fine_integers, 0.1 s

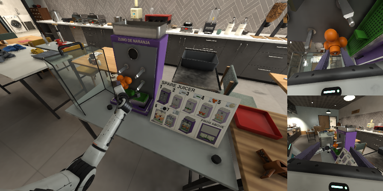R 335 -290 503, 58 81 -11, 79 -59 -15, 128. L 690 270 181, 88 43 -22, -7 -33 -94, 47. Base. Head 9 43. Camera 153 13 612, 73 12 -68, 16 -99 0
33470,-28972,50281,-17781,-7508,-14757,12800,68968,26980,18149,-17347,7799,-9764,4727,0,0,0,1610,7423

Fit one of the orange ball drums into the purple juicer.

33434,-28974,50293,-17771,-7513,-14757,12800,70245,26584,18244,-17321,7786,-9846,3415,-12,1,0,1610,7423
